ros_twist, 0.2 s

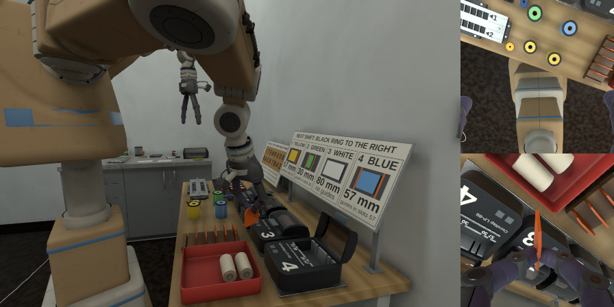R 352 -368 151, 32 13 -94, -29 96 3, 0, tips 0 -6 145, 0 7 146. L 347 -4 363, 0 0 -100, 0 -100 0, 126, tips 0 75 146, 0 -74 147. Base. Camera 46 -743 367, 54 83 -16, 84 -55 -1

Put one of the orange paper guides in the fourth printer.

right_twist: {linear: {x: 0.154, y: -0.208, z: -0.061}, angular: {x: 0.02, y: -0.09, z: -1.15}}
right_gripper: {position: 0.000}
right_thumb: {thumb_x: 0.000, thumb_y: 0.000, thumb_z: 0.000}
right_index: {index_x: 0.000, index_y: 0.000, index_z: 0.000}
left_twist: {linear: {x: 0.000, y: 0.000, z: 0.000}, angular: {x: 0.00, y: 0.00, z: 0.00}}
left_gripper: {position: 0.126}
left_thumb: {thumb_x: 0.000, thumb_y: 0.000, thumb_z: 0.000}
left_index: {index_x: 0.000, index_y: 0.000, index_z: 0.000}
cmd_vel: {linear: {x: 0.000, y: 0.000}, angular: {z: 0.00}}
